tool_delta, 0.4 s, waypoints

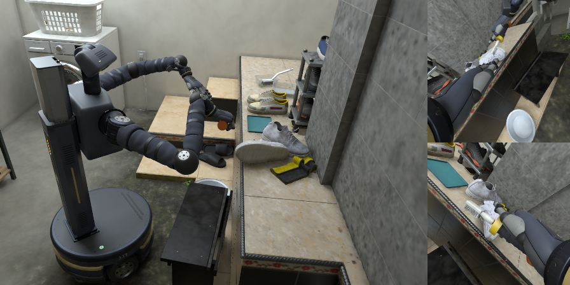R 103 731 1280, 21 98 1, 96 -21 21, 0, tips 65 96 78, 21 42 88, 5 38 83, -11 38 76, -29 41 67. L -70 707 1539, 2 98 -19, -77 14 62, 28, tips 55 -104 75, 27 -140 101, 4 -154 102, -18 -145 98, -40 -123 85. Base. Camera 1564, 3 53 85, 100 -6 0

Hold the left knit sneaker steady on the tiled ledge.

R500500500500500500500t499499502i500499494m500500493r500499496l500499498 L499500500500500500500t501500500i500497496m500501500r500500500l500500500 B498500497
